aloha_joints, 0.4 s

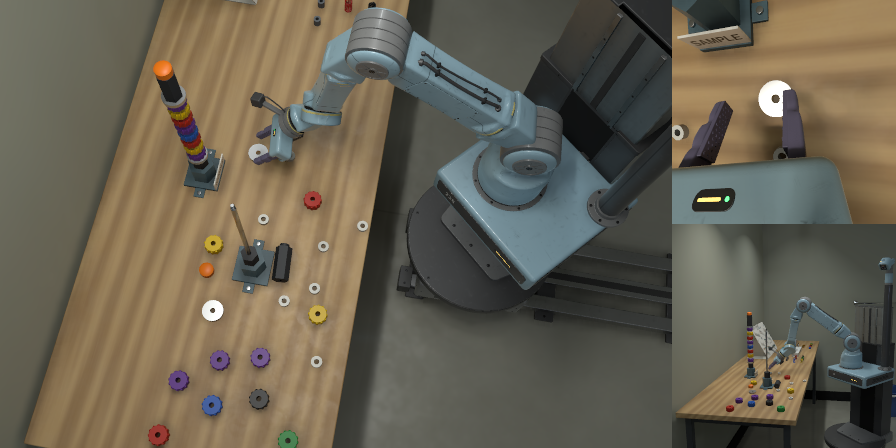R joints 45 47 -7 121 -12 -42 -151, 443 -416 764, 58 -43 -69, -64 -77 -6, 56. Torso joints 444. Base. Camera 760 268 2211, -21 -27 -94, -80 60 1
[0.791, 0.823, -0.123, 2.106, -0.218, -0.732, -2.638, 0.78, 0.444, 0.000, 0.000, 0.000]

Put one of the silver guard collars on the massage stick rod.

[0.752, 0.860, -0.181, 2.092, -0.212, -0.800, -2.633, 0.78, 0.444, 0.000, 0.000, 0.000]
